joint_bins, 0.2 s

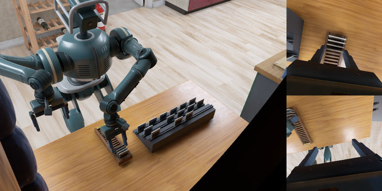R joints -19 127 33 105 -54 89 -148, 394 -326 1005, 0 0 -100, 0 -100 0, 110. L joints 106 -8 -113 70 -86 67 -101, 524 -102 824, 34 0 -94, 0 -100 0, 59. Torso joints 253. Base. Camera 1162 -457 1772, -60 45 -66, 58 82 3

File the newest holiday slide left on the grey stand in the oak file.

128 129 128 128 128 128 128 255 139 140 134 142 132 134 127 137 128 128 128 128
